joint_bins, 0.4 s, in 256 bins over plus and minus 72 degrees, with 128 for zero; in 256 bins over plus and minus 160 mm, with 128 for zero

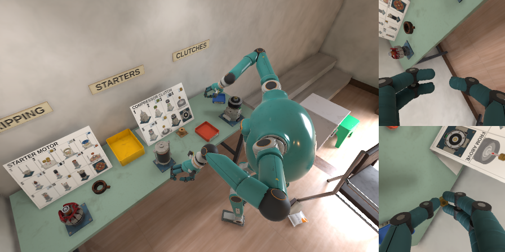R joints 90 96 -73 141 -124 69 -111, 466 -295 186, 60 -7 -79, 79 16 59, 2, tips 0 -11 145, 12 9 146, -12 8 146. L joints 77 120 -57 138 -109 66 -106, 425 431 243, 54 27 -79, -76 -25 -60, 20, tips 0 19 130, 12 -18 131, -12 -18 131. Torso joints 440. Base. Camera 228 833 1087, 22 -65 -73, -95 -32 0

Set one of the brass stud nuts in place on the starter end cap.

128 128 128 128 128 128 128 0 128 128 128 128 128 128 128 128 128 128 128 128 128 128 128 128 41 128 128 128 128 128 128 128 128 128 128 153 172 128
